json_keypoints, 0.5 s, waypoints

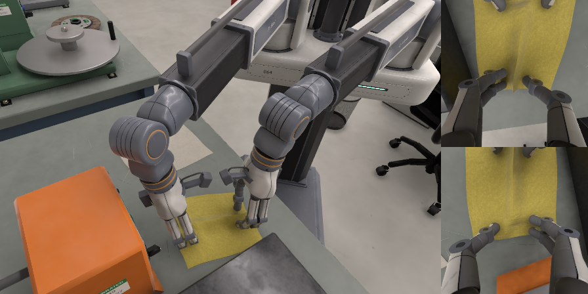R 605 -282 879, -5 24 -97, 89 45 7, 48, tips 0 -33 145, 12 32 147, -12 32 147. L 553 -171 881, 17 -16 -97, -87 -48 -7, 25, tips 0 22 146, 12 -20 147, -12 -21 147. Camera 900 -182 1414, -70 -9 -70, -19 98 6
{"right": {"points": [611.1, -310.3, 995.9, 575.1, -297.2, 877.2, 635.6, -266.5, 881.7], "thumb": [0.0, -33.4, 145.4], "index": [11.5, 31.8, 146.6], "middle": [-11.5, 31.8, 146.5]}, "left": {"points": [532.1, -151.7, 998.2, 532.9, -181.7, 879.8, 572.2, -160.1, 883.2], "thumb": [0.0, 21.7, 145.6], "index": [11.5, -20.2, 146.9], "middle": [-11.5, -20.7, 146.6]}}

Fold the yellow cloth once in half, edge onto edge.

{"right": {"points": [611.1, -310.2, 991.9, 582.7, -293.3, 873.7, 628.1, -270.2, 877.1], "thumb": [0.0, -23.2, 145.1], "index": [11.5, 21.8, 146.6], "middle": [-11.5, 21.8, 146.5]}, "left": {"points": [532.1, -151.8, 994.2, 532.5, -181.9, 875.8, 572.6, -159.9, 879.2], "thumb": [0.0, 22.1, 145.8], "index": [11.5, -20.6, 147.0], "middle": [-11.5, -21.4, 147.1]}}
